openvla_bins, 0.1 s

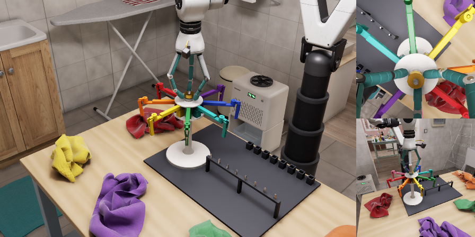R 34 -73 1153, 0 84 54, -78 -34 53, 30, tips 0 -23 199, 17 13 198, -16 14 199. Base. Camera 803, 0 -84 -54

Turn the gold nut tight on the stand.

128 127 127 128 101 111 50 128 128 128 128 128 128 128 128 128 128 128 128
